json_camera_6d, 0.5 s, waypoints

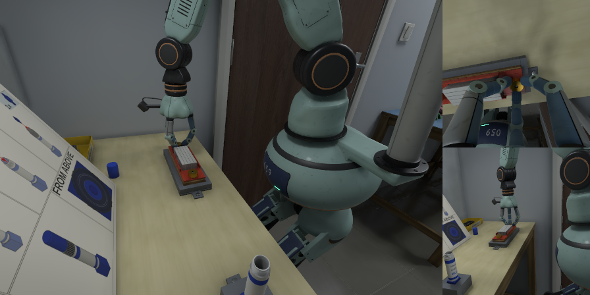R -134 -14 647, -6 89 45, 29 -42 86, 19, tips 0 -17 146, 16 8 146, -15 9 146. Base. Camera 337, 7 -89 -45
{"arm": {"position": [-0.134, -0.014, 0.647], "rotation": [-0.955, -0.185, 0.232, 0.290, -0.415, 0.862], "gripper": 0.019, "thumb": [0.000, -0.017, 0.146], "index": [0.016, 0.008, 0.146], "middle": [-0.015, 0.009, 0.146]}, "base": [0.000, 0.000, 0.000]}

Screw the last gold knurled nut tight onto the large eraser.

{"arm": {"position": [-0.134, -0.015, 0.647], "rotation": [-0.878, -0.263, 0.399, 0.474, -0.369, 0.800], "gripper": 0.004, "thumb": [0.000, -0.005, 0.140], "index": [-0.001, 0.001, 0.137], "middle": [-0.001, -0.001, 0.138]}, "base": [0.000, 0.000, 0.000]}
